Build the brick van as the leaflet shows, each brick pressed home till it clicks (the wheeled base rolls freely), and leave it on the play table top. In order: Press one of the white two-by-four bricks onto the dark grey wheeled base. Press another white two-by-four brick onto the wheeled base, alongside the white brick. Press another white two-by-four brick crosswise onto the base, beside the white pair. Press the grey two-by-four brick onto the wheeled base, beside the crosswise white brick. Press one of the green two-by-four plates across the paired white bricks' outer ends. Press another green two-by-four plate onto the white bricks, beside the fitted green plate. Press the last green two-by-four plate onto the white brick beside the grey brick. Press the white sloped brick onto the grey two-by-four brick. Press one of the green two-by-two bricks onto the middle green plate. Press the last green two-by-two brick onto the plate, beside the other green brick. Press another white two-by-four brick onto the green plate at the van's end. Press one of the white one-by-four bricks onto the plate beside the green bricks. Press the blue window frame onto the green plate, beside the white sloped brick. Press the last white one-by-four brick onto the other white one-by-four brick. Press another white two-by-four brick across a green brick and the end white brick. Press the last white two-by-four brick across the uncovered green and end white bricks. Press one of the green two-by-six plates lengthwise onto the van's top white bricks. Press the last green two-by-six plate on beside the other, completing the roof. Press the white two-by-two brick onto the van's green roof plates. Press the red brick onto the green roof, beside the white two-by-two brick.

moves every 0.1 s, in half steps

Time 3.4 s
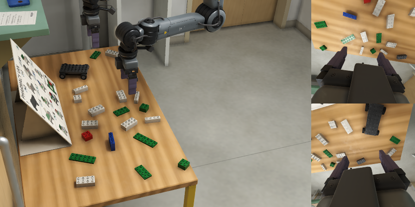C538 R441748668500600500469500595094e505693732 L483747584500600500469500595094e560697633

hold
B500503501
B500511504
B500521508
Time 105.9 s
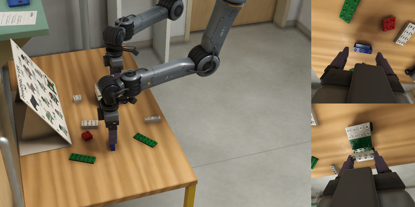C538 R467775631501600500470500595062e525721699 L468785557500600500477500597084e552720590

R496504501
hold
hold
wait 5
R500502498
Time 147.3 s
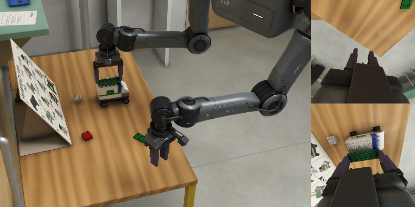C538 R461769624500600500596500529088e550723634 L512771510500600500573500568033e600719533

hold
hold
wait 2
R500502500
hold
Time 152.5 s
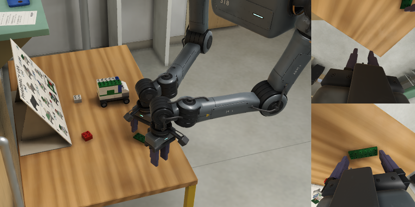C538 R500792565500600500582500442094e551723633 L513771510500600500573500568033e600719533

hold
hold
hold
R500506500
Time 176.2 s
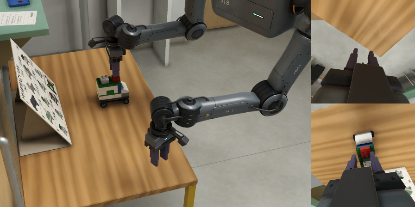C538 R466765632500600500528500404041e545719654 L513771510500600500573500568033e600718533

R457484563500500498540
R449488573500500500540
R446492578500500500528
R448496579
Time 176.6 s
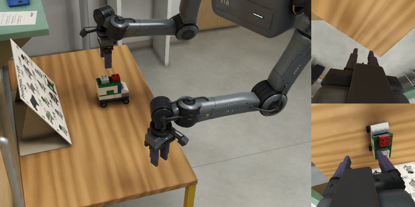C538 R455761649500600499528499404081e537720653 L512771510500600500573500568033e600718533

R447498577
R451500572
R460502558
R470504541
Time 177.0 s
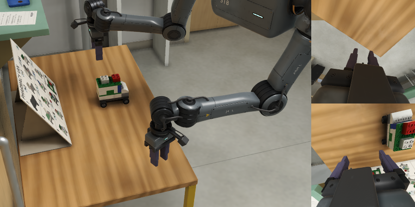C538 R444761664501600499528499404094e526719651 L512771510500600500573500568033e600718533

R483502526
R492500512
hold
hold
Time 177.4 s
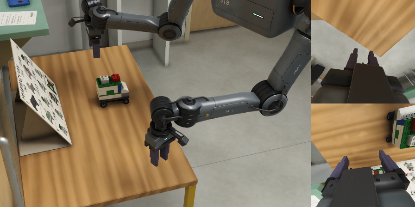C538 R442762668500600499528499404094e523718650 L512771510500600500573500568033e600718533

R500500500
hold
hold
hold
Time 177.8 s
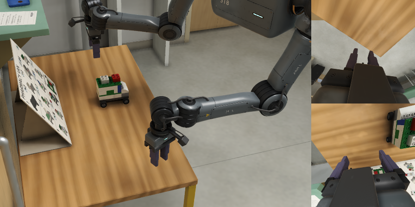C538 R442761668500600499528499404094e523718650 L512771510500600500573500568033e600718533

hold
hold
hold
hold
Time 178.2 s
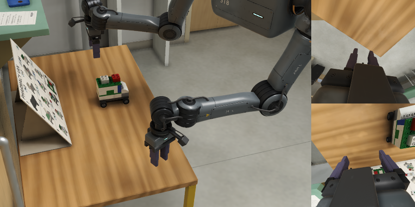C538 R442761668500600499528499404094e523718650 L512771510500600500573500568033e600718533

done
